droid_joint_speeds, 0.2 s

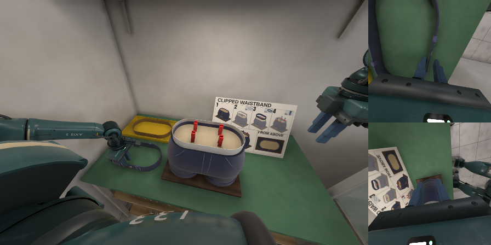R joints 121 38 -115 88 -65 87 -59, 498 -210 357, -1 0 -100, -98 -22 1, 32. L joints 77 90 -111 113 -105 60 -51, 298 442 69, -1 1 -100, -98 -21 1, 20. Torso joints 412. Base. Head 25 40. Camera 106 36 610, 69 32 -64, 42 -91 0

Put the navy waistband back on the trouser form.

[0.00, 0.00, 0.00, -0.01, 0.00, 0.00, -0.01, 0.71, -0.06, -0.07, -0.04, -0.05, -0.03, -0.09, 0.04, 0.82, 0.000, 0.000, 0.000, 0.00, 0.00, 0.00]
